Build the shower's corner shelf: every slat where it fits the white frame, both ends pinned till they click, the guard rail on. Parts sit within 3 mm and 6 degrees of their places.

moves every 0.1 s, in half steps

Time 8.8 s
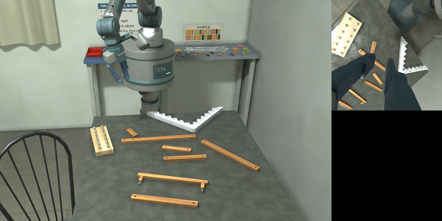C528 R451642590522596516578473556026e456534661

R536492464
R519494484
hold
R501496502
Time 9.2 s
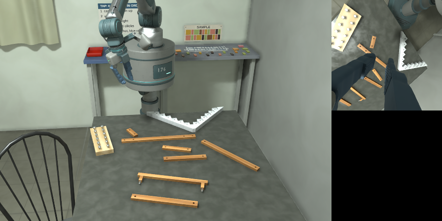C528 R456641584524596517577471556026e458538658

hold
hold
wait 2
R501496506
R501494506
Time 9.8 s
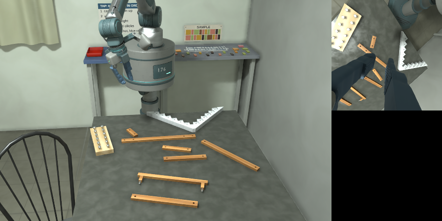C528 R456641584524596517577471556026e458538658

hold
hold
hold
hold
R500502504
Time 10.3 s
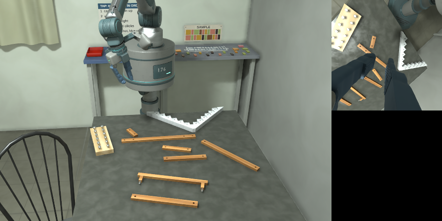C528 R456640585524596517577471556026e458538658

R500512504e498520496
R499524503e498534496
R501534502e500546496
R501540502e500550496
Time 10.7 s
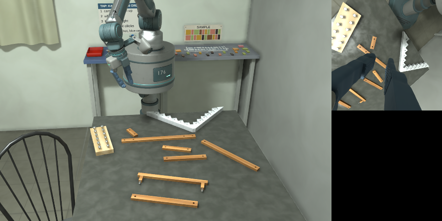C528 R456646585524596517577471556026e458542658

R502550504e499556494
R500556504e498558492
R500550504e499554494
R499544503e498552496
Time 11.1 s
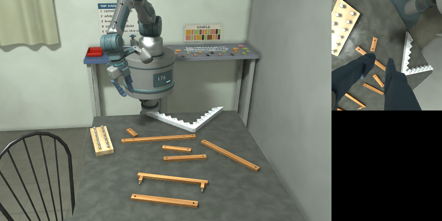C528 R456657585524596517577471556026e458552657

R501540502e500552496
R501542502e500552496
R502544504e500552496
R500546504e500552496
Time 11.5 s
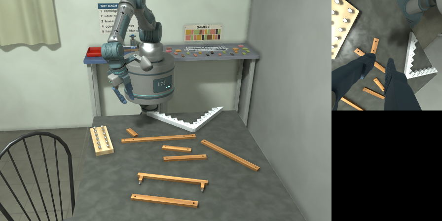C528 R456667585524596517577471556026e458562658

R500542504e498552496
R499544503e499554494
R501542502e500552496
R501544502e500552496
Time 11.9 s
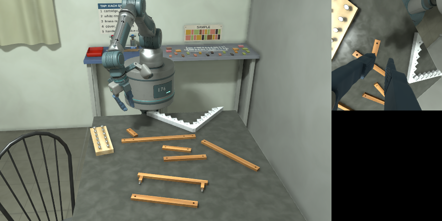C528 R456675585524596517577471556026e458571657

R501544502e500552496
R500544504e498552496
R499542503e498552496
R499540503e498552496
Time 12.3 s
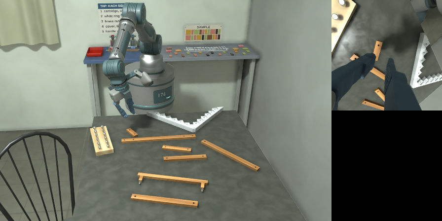C528 R456685585524596517577471556026e458580658

R501544502e500552496
R502544504e500552496
R502540504e500550496
R499532503e499548498
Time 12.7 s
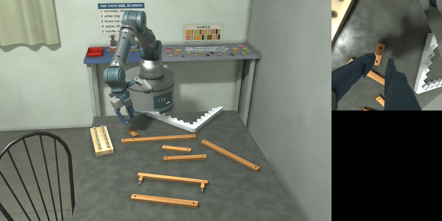C528 R456694585524596517577471556026e458590658

R499522503e499538498
R501512502
hold
R501498502
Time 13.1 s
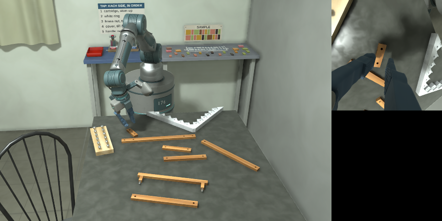C528 R456697585524596517577471556026e458594658

hold
hold
R502508504
R504518504
R509536504
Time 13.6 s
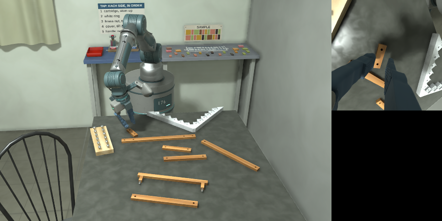C528 R456698585524596517577471556026e458594657

R511548504500502500500
R509552504
R506544504
R504530504
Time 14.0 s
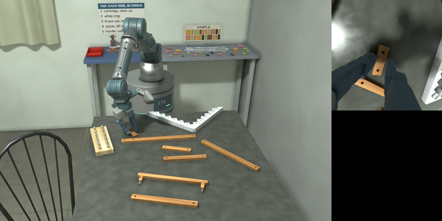C528 R458708585524596517578471555026e458598655

R502518504
R499506503
R499502503499500498474
hold
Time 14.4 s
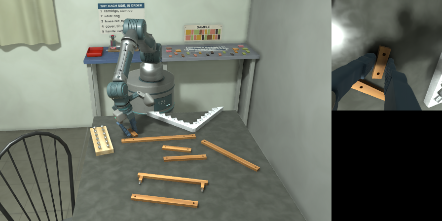C528 R458711585524596517578471556026e458599654

hold
hold
hold
hold
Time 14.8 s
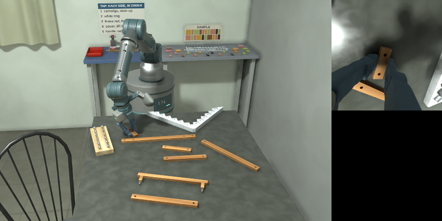C528 R458711585525595517578470556020e458599654

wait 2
R501492502
R501484502
R501466502
R502450504500504500500
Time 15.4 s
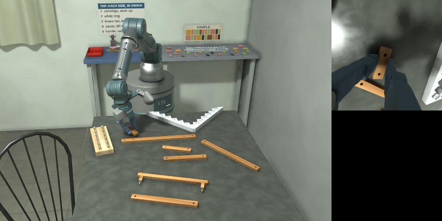C528 R458707585525595517578470555020e458598655

R504442507498512501500
R508446512498522501500
R513458516498536501500
R517472516496546502500
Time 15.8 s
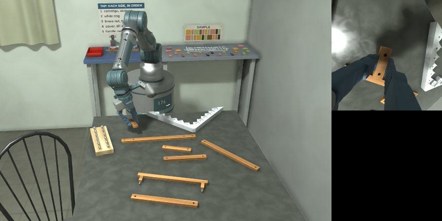C528 R460698587527596511587471540020e459590660

R519482520496554502500
R521484523496558502500
R521486523497560504500
R521488523496560504500
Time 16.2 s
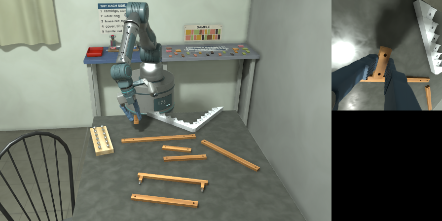C528 R464695591526596498596474503020e461581669

R521490523496560504500
R519492524497562504500
R519492524497562504500
R518494522498560505500
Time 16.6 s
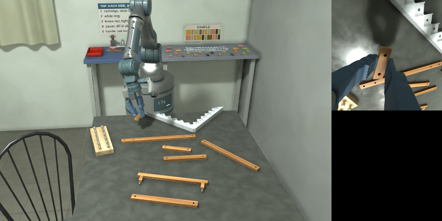C528 R468695595521597486590475463020e465574677

R517494525498560505500
R517496525500558504500
R515496521500552504500
R513496518500544504500
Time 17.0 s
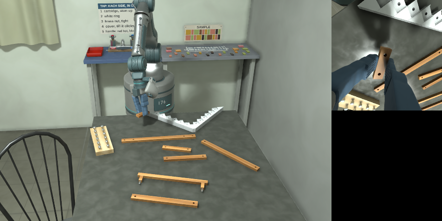C528 R471694599511597479570478432020e470569683

R509496513500532504500
R505496511501520502500
R503496505500510500500
hold
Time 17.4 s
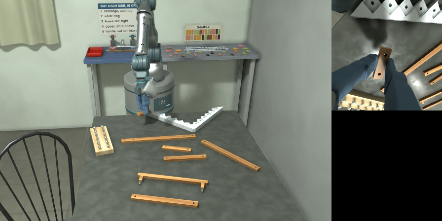C528 R472694600507597478560478423020e472568685

hold
hold
B501502499
B504506496
B508513491
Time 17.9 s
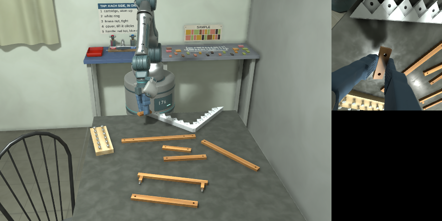C528 R473694601507597478560478423020e472568686

B513521486
B517529482
B522535478
B526541473
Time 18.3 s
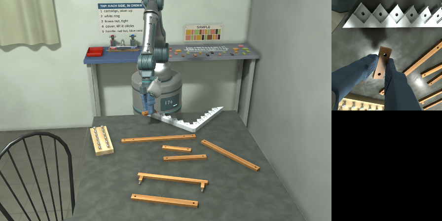C528 R479694602506597478556478420020e482568687

B530547469
B533552466
B536556463
B538559461
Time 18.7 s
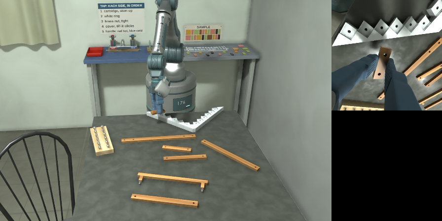C528 R490694603504597477548478415020e500568687

B540562459
B542564458
B543565457
B542565457
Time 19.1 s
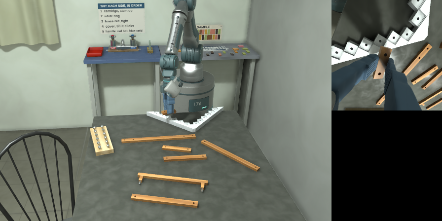C528 R503694603502597477539478410019e524568685

B541564458
B540563459
B539560461
B537557463
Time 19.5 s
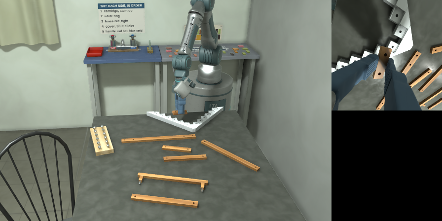C528 R518694601499597477527478406019e546568681

B534552466
B530548468
B527542472
B523537476
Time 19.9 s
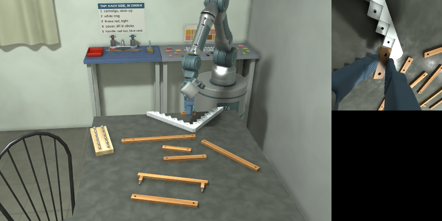C528 R527694599497597477519478404019e564568676

B519530481
B514523485
B509515490
B504508495
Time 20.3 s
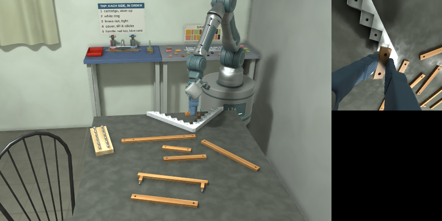C528 R532694598496597478515478404019e572568672

hold
hold
hold
hold
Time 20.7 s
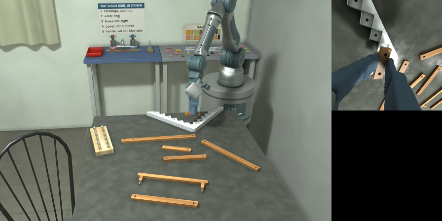C528 R532694598496597478515478404019e573568672

R502506499494500501500
R498516496489500501500
R496524496487500500500
R494524496487500502500
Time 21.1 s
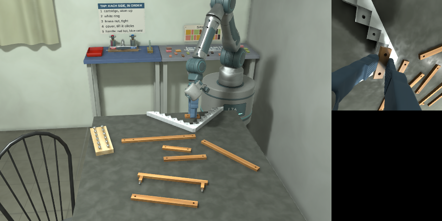C528 R531698597496596471515472405019e572569672

R496524500490500503500
R501526502
R501524502
R503520501
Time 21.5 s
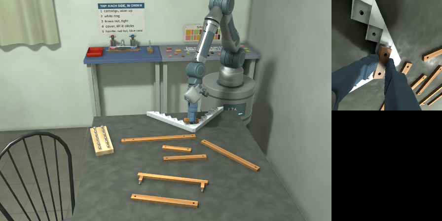C528 R530703597494595468516469406019e569571670

R504512503
R506506504
R506502504501500497500
R505502502500500496500
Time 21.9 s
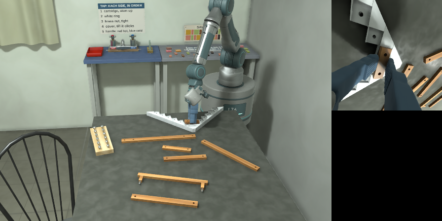C528 R531705597495595469515470406019e569571668

R503502501502500490500
R503502501503500487500
R501502502501500488500
R501500502500500491500
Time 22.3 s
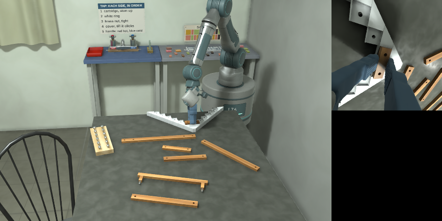C528 R531706597503595469513469406019e566573667

R500498500
R501498497
hold
hold
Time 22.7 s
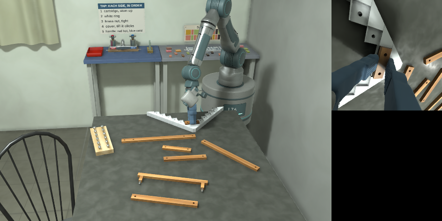C528 R531706596504595470513470406019e566573667

R500498500500500500510
R500498500500500500506
hold
hold
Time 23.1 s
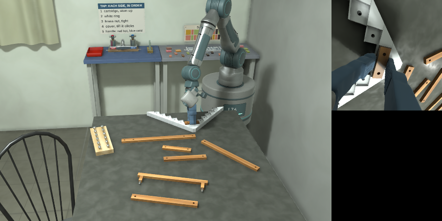C528 R531706596504595470513470406026e565574667

hold
R501488502
R501478502
R500462496500502500500
R496452488
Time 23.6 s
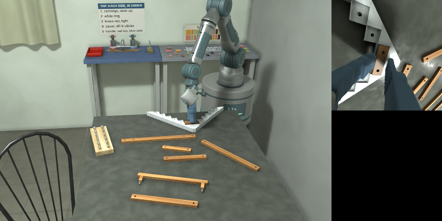C528 R531703596504595470513470406026e567572669

R487450466500506500500
R478458444500510500500
R468474420501514502500
R460488403501518502500
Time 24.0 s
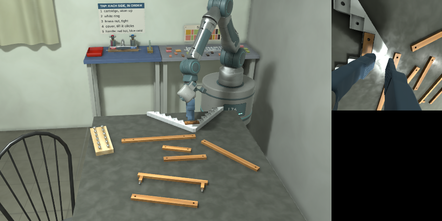C528 R527695585502595470507470405026e567574666

R458500394501520502500
R458506394500520500500
R458512394500520500500
R459516395500518500500
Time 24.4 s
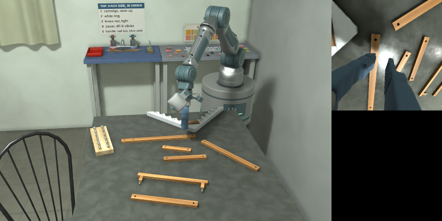C528 R518696564498596472493472404026e562586652

R463518404501516502500
R468516420499514503500
R477510442498512501500
R486506464498508501500
